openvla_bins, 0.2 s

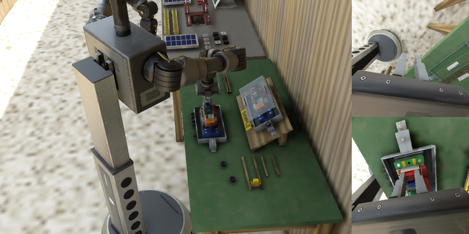R 170 -74 2004, 6 76 65, 100 -8 0, 21. L -133 -339 2116, 5 76 65, 85 -37 36, 20. Base. Camera 1329, -5 -76 -65

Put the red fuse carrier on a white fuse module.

128 128 128 128 128 128 0 128 128 128 128 128 128 46 128 128 128
